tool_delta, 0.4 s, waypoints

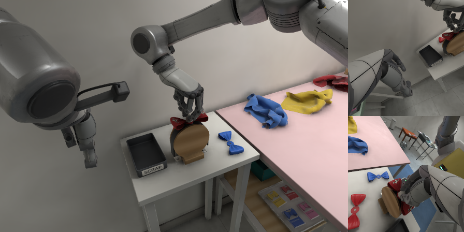R 19 351 524, -1 100 0, 83 1 -56, 6, tips 16 37 133, 26 60 135, 7 59 136, -11 46 60. L -183 282 307, 0 100 0, 41 0 -91, 19, tips 16 -26 123, 17 -76 123, 7 -47 80, -11 -43 72. Base. Camera 520, -4 56 83, 100 7 0

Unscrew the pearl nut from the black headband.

R502500502499500397494t499505499i498495498m500495497r499500503 L500500500t500500500i500500500m500500500r500500500 B500500500
